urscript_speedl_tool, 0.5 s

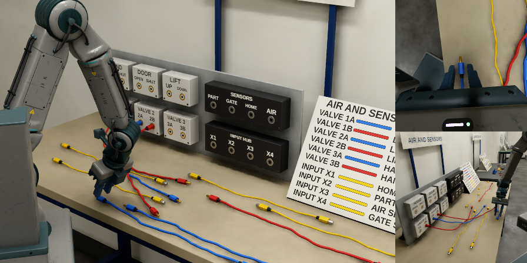R -272 810 1637, -35 87 34, 69 0 72, 25. Base. Camera 847, 0 36 93, 100 1 0

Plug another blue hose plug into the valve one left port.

speedl(in_tool([-0.019, -0.001, 0.035, -0.01, 0.00, 0.01]), a=5)
rq_move(197)
set_base([0.000, 0.000, 0.000])
